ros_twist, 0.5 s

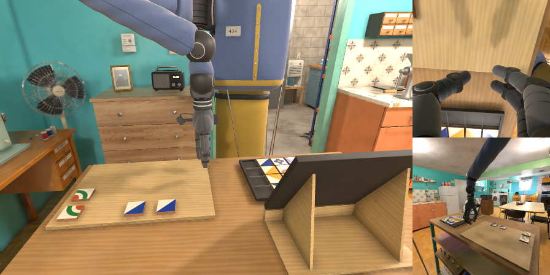R 555 -123 932, 0 1 -100, -97 -25 -1, 37, tips 0 -31 177, 15 29 178, -15 29 178. Camera 1231 0 1296, -91 -15 -39, -16 99 -2

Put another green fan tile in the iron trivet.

twist: {linear: {x: 0.128, y: -0.265, z: -0.001}, angular: {x: 0.00, y: 0.00, z: 0.00}}
gripper: {position: 0.038}
thumb: {thumb_x: 0.000, thumb_y: 0.000, thumb_z: 0.000}
index: {index_x: 0.000, index_y: 0.000, index_z: 0.000}
middle: {middle_x: 0.000, middle_y: 0.000, middle_z: 0.000}
